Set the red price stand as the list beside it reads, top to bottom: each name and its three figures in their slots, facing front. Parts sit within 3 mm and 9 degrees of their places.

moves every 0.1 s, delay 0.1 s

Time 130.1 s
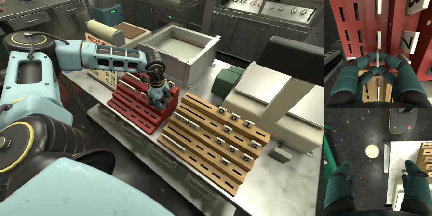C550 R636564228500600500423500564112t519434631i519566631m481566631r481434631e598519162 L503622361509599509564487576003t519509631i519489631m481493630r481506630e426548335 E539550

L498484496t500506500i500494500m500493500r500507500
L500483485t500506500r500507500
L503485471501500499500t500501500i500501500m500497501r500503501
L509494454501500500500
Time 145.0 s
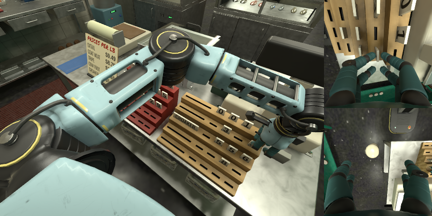C550 R636565228500600500423500564112t519434631i519566631m481566631r481434631e597519162 L585611307513598516562479575010t519513631i519487631m481488631r481512631e507543324 E539550

L498513500
hold
hold
Lt500494499i500505500m500505500r500495500
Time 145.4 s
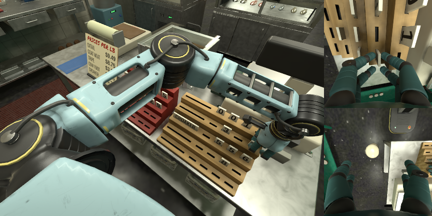C550 R636565228500600500423500564112t519434631i519566631m481566631r481434631e597519162 L585615307513598516562479575010t519513631i519487631m481488631r481512631e507546324 E539550

hold
L498500499t500494500
Lt500501500i500499500m500505500r500495500
Lt500498499i500504498m500503499r500498499
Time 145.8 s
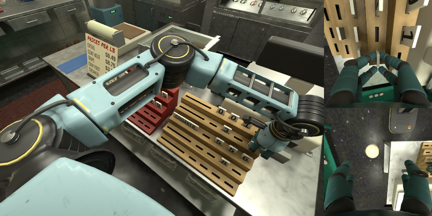C550 R636565228500600500423500564112t519434631i519566631m481566631r481434631e597519162 L585615307513598516562479575003t519509632i519490632m481492631r481508631e508546324 E539550

Lt500493497i500511495m500509496r500491496
Lt500488494i500518491m500515491r500485491
Lt500487493i500520490m500517490r500483490
Lt500488494r500483491
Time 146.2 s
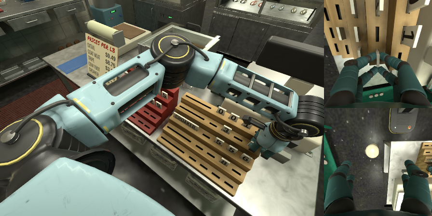C550 R636565228500600500423500564112t519434631i519566631m481566631r481434631e597519162 L585615307513598516562479575001t519508630i519491631m481495630r481506630e507546324 E539550

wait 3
L498497500
L498489499
L496479498
L489471498
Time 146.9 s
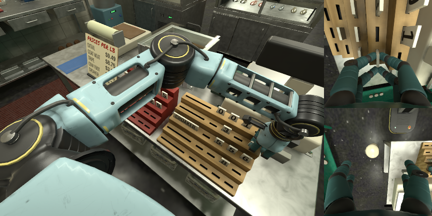C550 R636565228500600500423500564112t519434631i519566631m481566631r481434631e597519162 L585614307513598516562479575000t519508630i519491631m481495630r481506630e507544325 E539550

L480468499500500501500e487480508
L465472506500500502500e475479516
L451479515500500503500
L441489524500500503500
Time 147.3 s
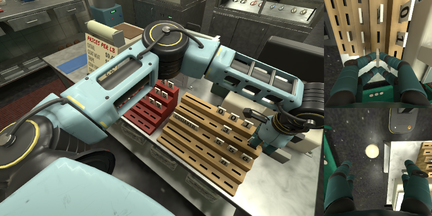C550 R636565228500600500423500564112t519434631i519566631m481566631r481434631e597519162 L578605307512598517563479575000t519507630i519491631m481495630r481506630e500538329 E539550

L436498530500500503500
L435504533500500504500
L435508534
L435509534500499504500
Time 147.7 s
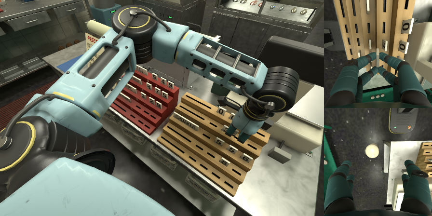C550 R636564228500600500423500564112t519434631i519566631m481566631r481434631e598519162 L560603317510598517563480575000t519507630i519491631m481495630r481506630e482537338 E539550

L435510534500499504500
L435510534500499504500e438504509
L435511534499500504500e438505504
L435511534500500504500
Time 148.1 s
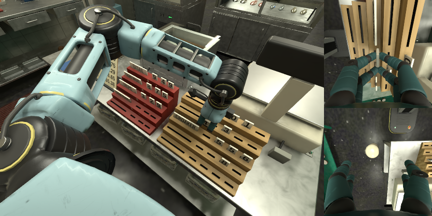C550 R636564228500600500423500564112t519434631i519566631m481566631r481434631e598519162 L542606327507598517563482575000t519507630i519491631m481495630r481506630e467538342 E539550

L435511534500500504500
L435510534500499504500
L435510535500499504500
L435511535500499504500
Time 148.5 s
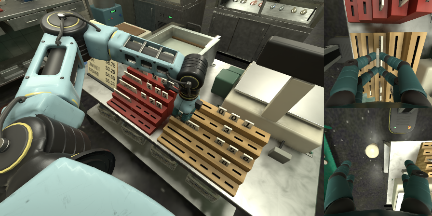C550 R636564228500600500423500564112t519434631i519566631m481566631r481434631e598519162 L520610339504598517564485576000t519507630i519491631m481495630r481506630e441542341 E539550

L436511534500500504500
L435511534500500504500
L435512534500500504500
L436514535500499504500
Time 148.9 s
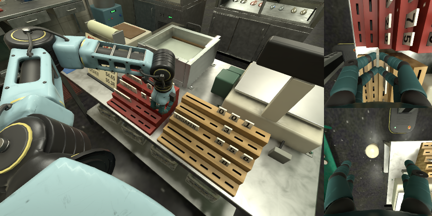C550 R636564228500600500423500564112t519434631i519566631m481566631r481434631e598519162 L501613351501599516564487576000t519507630i519491631m481495630r481506630e423548333 E539550

L439517534500499504500
L447522532
L457527529501500503500
L471527522501500503500
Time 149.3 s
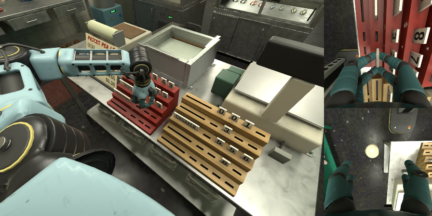C550 R636564228500600500423500564112t519434631i519566631m481566631r481434631e598519162 L485618361498599516564489576000t519507630i519491631m481495630r481506630e415552327 E539550

L484523514
L493515507
hold
hold
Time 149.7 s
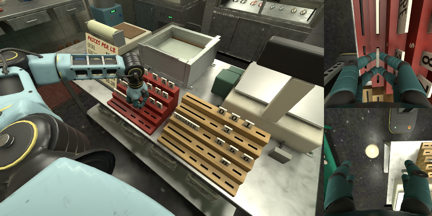C550 R636564228500600500423500564112t519434631i519566631m481566631r481434631e598519162 L478625367495599516564490576000t519507630i519491631m481495630r481506630e413553325 E539550

hold
hold
L499500500
hold
L500501500499500501500
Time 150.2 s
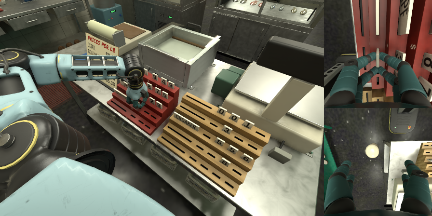C550 R636564228500600500423500564112t519434631i519566631m481566631r481434631e598519162 L478626367495598517564490576000t519507630i519491631m481495630r481506630e413553326 E539550

L501503500498499502500
L501505500
L501506499
L500506499497500498500
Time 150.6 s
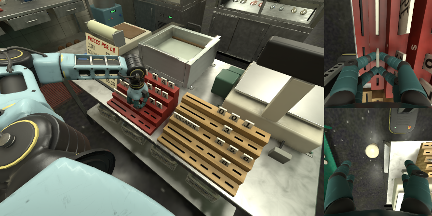C550 R636564228500600500423500564112t519434631i519566631m481566631r481434631e598519162 L478627367493599515564493577000t519507630i519491631m481495630r481506630e415553327 E539550

L498506500495501494500
L497505501494501492500
L496505502494501491500
L496504502495500493500
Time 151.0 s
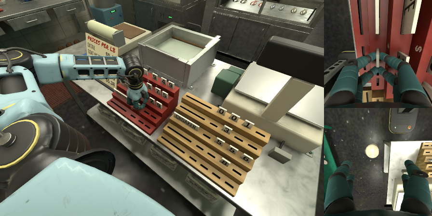C550 R636564228500600500423500564112t519434631i519566631m481566631r481434631e598519162 L478629367499599510564493577000t519507630i519491631m481495630r481506630e414553326 E539550

hold
hold
hold
hold
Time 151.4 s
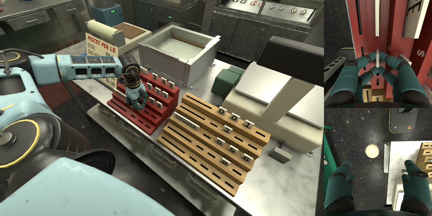C550 R636564228500600500423500564112t519434631i519566631m481566631r481434631e598519162 L477630368504600506564493577000t519507630i519491631m481495630r481506630e413553325 E539550

hold
hold
L500500498
hold
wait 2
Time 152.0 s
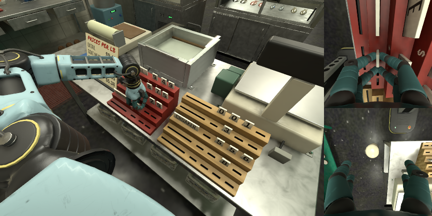C550 R636564228500600500423500564112t519434631i519566631m481566631r481434631e598519162 L478630368504600506564493577000t519507630i519491631m481495630r481506630e413554325 E539550

Lt500490496m500515492r500485492
Lt500495498i500509496m500507496r500492496
L500499499501500499500t500501500i500499500m500499500r500501500
L499498498503500497500t500502500i500497500m500498500r500502500
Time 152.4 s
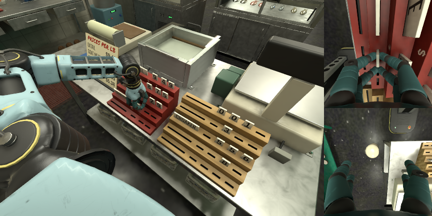C550 R636564228500600500423500564112t519434631i519566631m481566631r481434631e598519162 L478630368504600506564493577001t519508630i519491631m481494630r481506630e413554325 E539550

L499495498505500495500t500504500i500496500m500496500r500504500
L498489497505500496500t500506500i500494500m500493500r500507500
L500483496t500506500m500493500r500507500
L506478490i500497500m500494501r500506501
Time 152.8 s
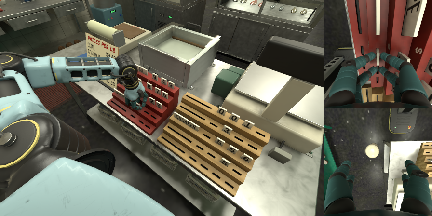C550 R636564228500600500423500564112t519434631i519566631m481566631r481434631e598519162 L478628367508599511563486576013t519514630i519485631m481488630r481512630e410554322 E539550

L515476481501500499500r500504501
L530478472m500498501
L543481464t500497500i500503500m500501500r500498500
L553486460t500498499i500505498m500505498r500495498e527489526
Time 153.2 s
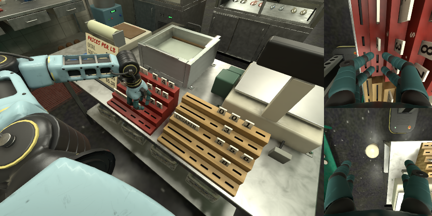C550 R636564228500600500423500564112t519434631i519566631m481566631r481434631e598519162 L485621360509599512563485576015t519516630i519484631m481485631r481515631e411553323 E539550

Re500498500 L558490458501501499500t500498500i500503500m500502500r500498500e536484532
L561492458t500498499i500506498m500506498r500494498
L561493458t500499501i500500501m500499501r500501501
L561493457500500499500t500497499i500505498m500505498r500495498
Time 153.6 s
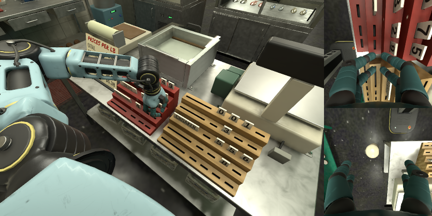C550 R636565228500600500423500564112t519434631i519566631m481566631r481434631e598519162 L504618347509599514563484576008t519513630i519489630m481489630r481511630e424549334 E539550

L561493457t500500501i500498501m500498501r500502501
L562494457500500498500m500498501r500502501e570483524
L562494458e573484518
L562494458e574486512
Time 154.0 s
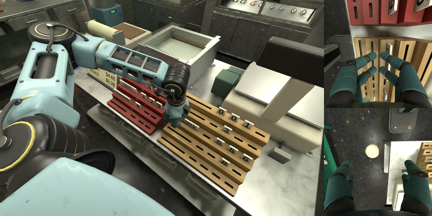C550 R636565228500600500423500564112t519434631i519566631m481566631r481434631e598519162 L521616335510599514563483576008t519513631i519488630m481488630r481512630e440545341 E539550

L562493458500500498500e576490505
L562493457501500498500e576493499
L562493457e574495493
L562493457e574497486
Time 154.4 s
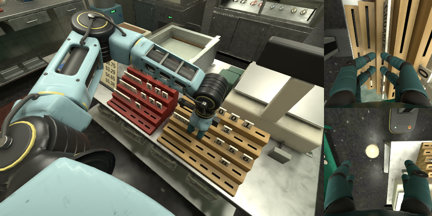C550 R636565228500600500423500564112t519434631i519566631m481566631r481434631e598519162 L543614320510598515563482576009t519513631i519487631m481487631r481513631e470540342 E539550

L562493458500501498500
L563494458
L562496459500500498500
L558500463501500498500
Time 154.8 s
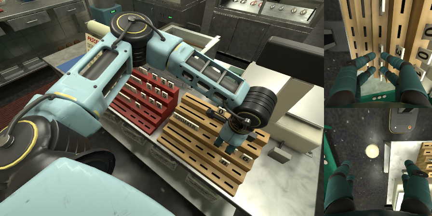C550 R636565228500600500423500564112t519434631i519566631m481566631r481434631e597519162 L563612307511598516563481575009t519513631i519487631m481487631r481513631e492540335 E539550

L552504468
L539509478
L526511487
L513509494500500498500
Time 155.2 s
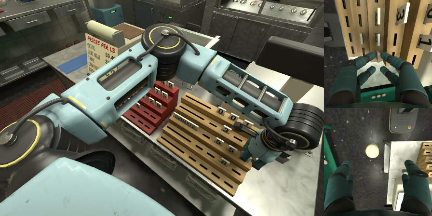C550 R636565228500600500423500564112t519434631i519566631m481566631r481434631e597519162 L576614299511598516563480575009t519513631i519487631m481487631r481513631e503542328 E539550

hold
L501502500500500498500
hold
hold
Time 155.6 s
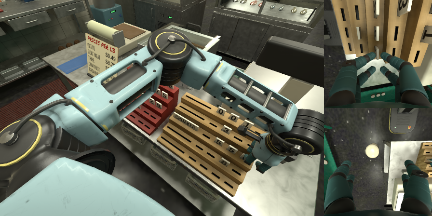C550 R636565228500600500423500564112t519434631i519566631m481566631r481434631e597519162 L579616298513598516563479575009t519513631i519487631m481487631r481513631e506544325 E539550

hold
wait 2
L498500501
L497500501
hold
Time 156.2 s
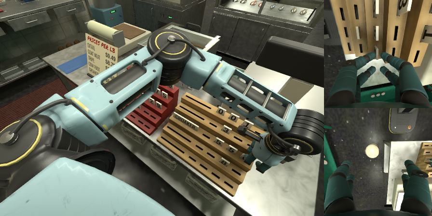C550 R636565228500600500423500564112t519434631i519566631m481566631r481434631e597519162 L579616298513598516563479575009t519513631i519487631m481487631r481513631e506544326 E539550

hold
hold
L498507500
L499514500
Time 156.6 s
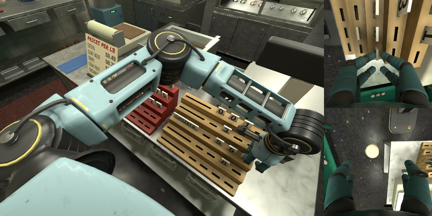C550 R636565228500600500423500564112t519434631i519566631m481566631r481434631e597519162 L578616298513598516563479575009t519513631i519487631m481487631r481513631e506544326 E539550

L499519500
L499518500
L498513500
hold
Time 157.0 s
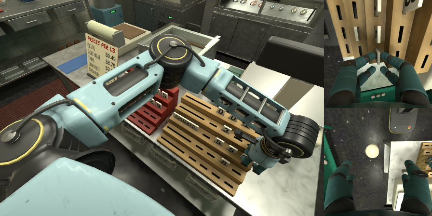C550 R636565228500600500423500564112t519434631i519566631m481566631r481434631e597519162 L578622298513598516563479575009t519513631i519487631m481487631r481513631e507547325 E539550

hold
Lt500495500i500504500m500505500r500496500
hold
Lr500495500
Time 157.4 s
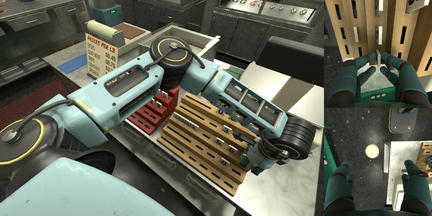C550 R636565228500600500423500564112t519434631i519566631m481566631r481434631e597519162 L578623298513598516563479575004t519510631i519489631m481490631r481510631e507548326 E539550

Lt500501500i500499500m500505500r500495500
Lt500501500m500505500r500495500
Lt500497499i500503499m500502499r500498499
Lt500492497i500511496m500509496r500491496
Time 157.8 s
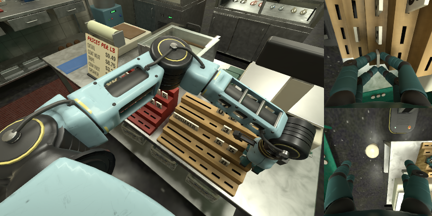C550 R636565228500600500423500564112t519434631i519566631m481566631r481434631e597519162 L578623298513598516563479575006t519510631i519489631m481493631r481507631e507548325 E539550

Lt500487494i500518492m500515491r500485491
Lt500487494i500520490m500517490r500483490
hold
hold
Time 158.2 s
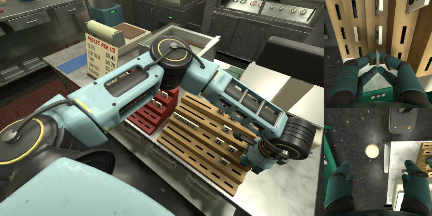C550 R636565228500600500423500564112t519434631i519566631m481566631r481434631e597519162 L578623298513598516563479575000t519507630i519491631m481495630r481505630e507548326 E539550

Lm500516491
L498497499
L498489499
L496480498
L491470496500500501500
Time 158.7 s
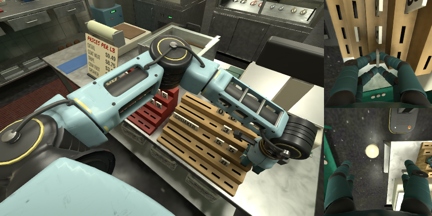C550 R636565228500600500423500564112t519434631i519566631m481566631r481434631e597519162 L578620298513598516563479575000t519507630i519491631m481495630r481506630e506546326 E539550

L484465496
L471463503500500502500
L457467512500500503500
L447477523500500503500e456480525
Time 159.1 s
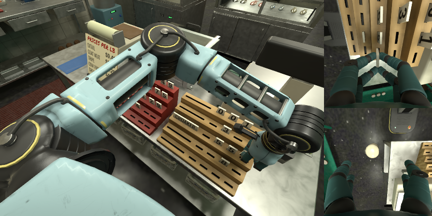C550 R636565228500600500423500564112t519434631i519566631m481566631r481434631e597519162 L573611298512598516563479575000t519507630i519491631m481495630r481506630e503542328 E539550

L441488531500499504500e450487526
L439498536500499504500e445493525
L439504538500499504500
L439507539500500504500
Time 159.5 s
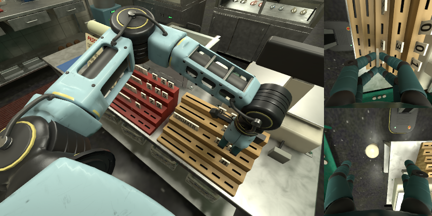C550 R636565228500600500423500564112t519434631i519566631m481566631r481434631e598519162 L553607309509598517563481575000t519507630i519491631m481495630r481506630e483537338 E539550

L439509539500500504500
L439509540500500504500
L439509540500499504500
L439509540500499504500e436507500
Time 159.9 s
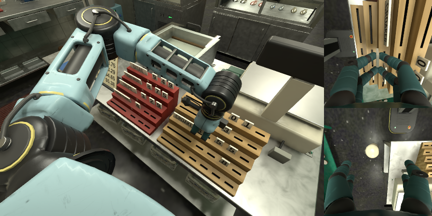C550 R636565228500600500423500564112t519434631i519566631m481566631r481434631e598519162 L537609321507598516563483575000t519507630i519491631m481495630r481506630e468538342 E539550

L439509540500499505500
L439509540
L439509540501500504500
L439509539501500504500
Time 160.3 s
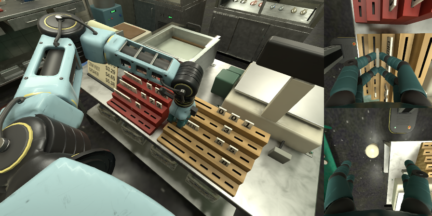C550 R636565228500600500423500564112t519434631i519566631m481566631r481434631e598519162 L517612335503599516564486576000t519507630i519491631m481495630r481506630e441542341 E539550

L439510540501500504500
L440512540500500504500
L443516539500500504500
L450522537501499504500
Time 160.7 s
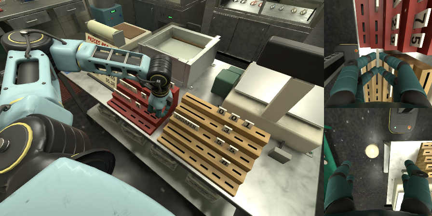C550 R636565228500600500423500564112t519434631i519566631m481566631r481434631e598519162 L499616349499599516564488576000t519507630i519491631m481495630r481506630e424548334 E539550

L460526532501499504500
L474526524
L486522515
L493515508
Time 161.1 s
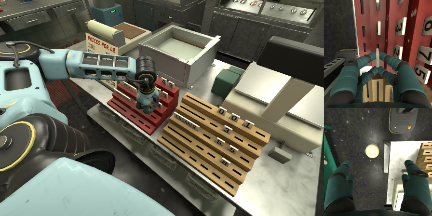C550 R636564228500600500423500564112t519434631i519566631m481566631r481434631e598519162 L489624357496599517564490576000t519507630i519491631m481495630r481506630e419551330 E539550

hold
hold
hold
hold
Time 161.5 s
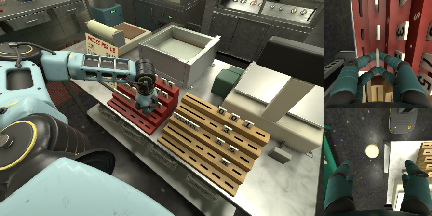C550 R636564228500600500423500564112t519434631i519566631m481566631r481434631e598519162 L488626359496598517564489576000t519507630i519491631m481495630r481506630e419552330 E539550

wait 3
L500500499
L500500498
hold
Lt500489495i500520489
L500499499
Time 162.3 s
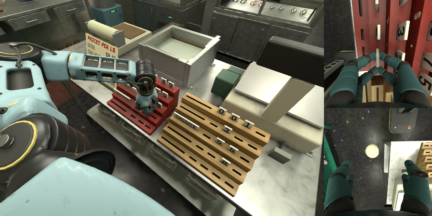C550 R636565228500600500423500564112t519434631i519566631m481566631r481434631e598519162 L488626358496598517564489576000t519507630i519491631m481495630r481506630e419552330 E539550

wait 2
L499500500
L499502501499501500500
L500504501
L501506500
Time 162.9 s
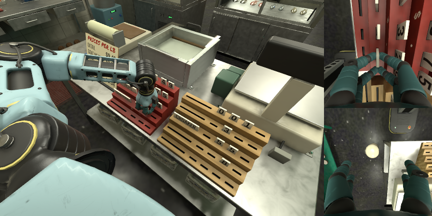C550 R636565228500600500423500564112t519434631i519566631m481566631r481434631e598519162 L489626359496598517564490576000t519507630i519491630m481495630r481506630e419552331 E539550

L500506499498500498500
L499506500496500495500
L497506501494501493500
L496506502493501491500
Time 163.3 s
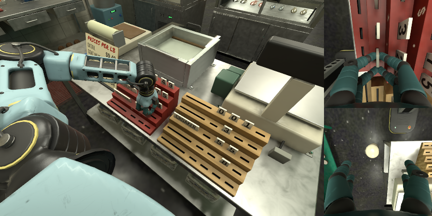C550 R636565228500600500423500564112t519434631i519566631m481566631r481434631e598519162 L489628359498599514564490576000t519507630i519491630m481495630r481506630e419552330 E539550

L496505502494501492500
L497503501496500494500
hold
hold
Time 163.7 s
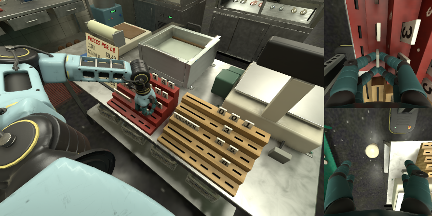C550 R636564228500600500423500564112t519434631i519566631m481566631r481434631e598519162 L488630359506600507564490576000t519507630i519491630m481495630r481506630e416553328 E539550

hold
Lt500491496i500518491m500515492r500485492
L499499499501500499500t500496498i500508496m500507497r500493497
L498498499503500497500t500501500i500499500m500499500r500501500
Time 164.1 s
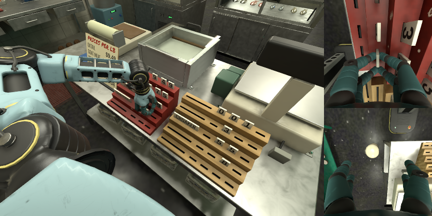C550 R636565228500600500423500564112t519434631i519566631m481566631r481434631e598519162 L488630359507599507564490576001t519508630i519491630m481495630r481506630e416553328 E539550

L498495498505500496500t500502500i500497500m500497500r500503500
L498490498505500496500t500504500i500496500m500496500r500504500
L500484496t500507500i500494500m500493500r500507500
L506478490m500493500r500507500
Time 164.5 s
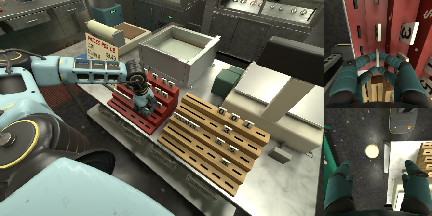C550 R636564228500600500423500564112t519434631i519566631m481566631r481434631e598519162 L488628359511599512564484576007t519511630i519487631m481492630r481509630e414553326 E539550

L514476483i500497501m500494501r500506501
L529477474i500499500
Re500499500 L542480468501500500500t500499500i500501500m500499500e527486523
L553484463t500497499i500506498m500505498r500495498
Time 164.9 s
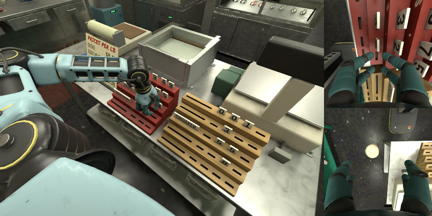C550 R636564228500600500423500564112t519434631i519566631m481566631r481434631e598519162 L494621354511599512563483575016t519516631i519484631m481485631r481515631e414553326 E539550

L558487462t500497500i500503500m500502500r500498500
L560489462501500499500t500497499i500506498m500506498r500494498
L561490462t500499501i500500501m500499501r500500501
L561491461t500497499i500506498m500505498r500494498e570481524
